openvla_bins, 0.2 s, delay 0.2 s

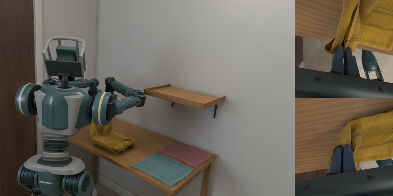R -285 84 1796, -9 97 23, 79 21 -57, 2. L -381 103 1692, -9 97 24, 78 22 -58, 4. Base. Camera 754, 8 -97 -24

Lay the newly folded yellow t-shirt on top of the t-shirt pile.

123 126 134 128 128 128 0 123 127 133 128 128 128 15 124 124 127
